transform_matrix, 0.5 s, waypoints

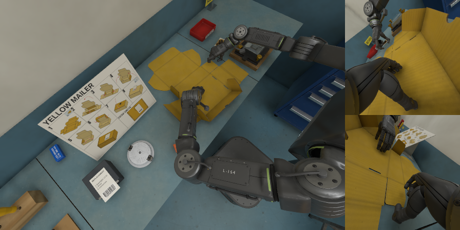R 608 -185 23, 7 16 -98, 41 89 17, 28, tips 13 11 91, 13 67 91, 5 37 62, -8 34 55, -18 33 50. L 505 54 13, 2 -2 -100, -33 94 -3, 81, tips 13 9 102, 17 -89 104, 3 -90 105, -10 -90 102, -23 -88 86. Base. Camera 287 425 800, 29 -24 -93, -69 -72 -3
right matrix: -0.907 0.415 0.072 0.608 0.421 0.893 0.159 -0.185 0.002 0.174 -0.985 0.023; gripper: 0.028; thumb: 0.013 0.011 0.091; index: 0.013 0.067 0.091; middle: 0.005 0.037 0.062; ring: -0.008 0.034 0.055; little: -0.018 0.033 0.050
left matrix: -0.944 -0.329 0.017 0.505 -0.329 0.944 -0.024 0.054 -0.008 -0.029 -1.000 0.013; gripper: 0.081; thumb: 0.013 0.009 0.102; index: 0.017 -0.089 0.104; middle: 0.003 -0.090 0.105; ring: -0.010 -0.090 0.102; little: -0.023 -0.088 0.086
base: 0.000 0.000 0.000

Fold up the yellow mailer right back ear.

right matrix: -0.907 0.416 0.071 0.610 0.422 0.893 0.157 -0.179 0.002 0.172 -0.985 -0.002; index: 0.014 0.068 0.092
left matrix: -0.945 -0.328 -0.002 0.505 -0.328 0.945 0.002 0.055 0.001 0.003 -1.000 -0.001; gripper: 0.071; thumb: 0.009 0.006 0.103; middle: 0.002 -0.088 0.107
